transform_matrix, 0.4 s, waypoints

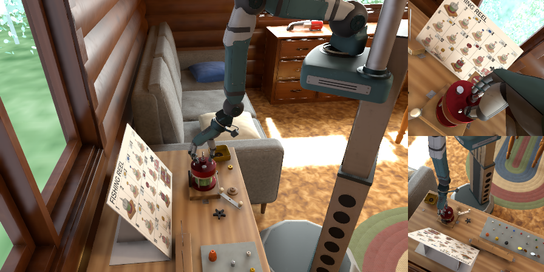R 417 334 135, -3 5 -100, 81 59 0, 35, tips 15 22 125, 21 72 125, 4 72 125. Base. Camera -72 1126 839, 44 -72 -54, -86 -51 -1
matrix: -0.591 0.806 -0.035 0.417 0.804 0.592 0.049 0.334 0.060 0.001 -0.998 0.135; gripper: 0.035; thumb: 0.015 0.022 0.125; index: 0.021 0.072 0.125; middle: 0.004 0.072 0.125
base: 0.000 0.000 0.000

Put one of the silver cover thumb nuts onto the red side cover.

matrix: -0.591 0.806 -0.035 0.417 0.805 0.592 0.049 0.334 0.060 0.001 -0.998 0.168; gripper: 0.000; thumb: 0.017 0.046 0.118; index: 0.020 0.056 0.122; middle: 0.004 0.062 0.123
